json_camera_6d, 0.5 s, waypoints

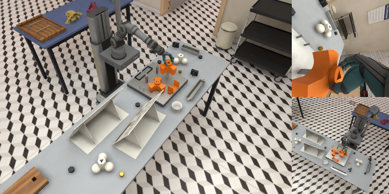R 183 -269 1733, 26 88 40, 84 -41 35, 39, tips 12 14 104, 20 68 105, 6 63 105. Base. Camera 1334, 1 -66 -75
{"arm": {"position": [0.183, -0.269, 1.733], "rotation": [-0.475, -0.243, 0.846, 0.841, -0.409, 0.354], "gripper": 0.039, "thumb": [0.012, 0.014, 0.104], "index": [0.020, 0.068, 0.105], "middle": [0.006, 0.063, 0.105]}, "base": [0.000, 0.000, 0.000]}

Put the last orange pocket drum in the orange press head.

{"arm": {"position": [0.183, -0.241, 1.765], "rotation": [-0.465, -0.243, 0.851, 0.845, -0.408, 0.345], "gripper": 0.025, "thumb": [0.015, 0.038, 0.098], "index": [0.019, 0.055, 0.103], "middle": [0.005, 0.050, 0.101]}, "base": [0.000, 0.000, 0.000]}
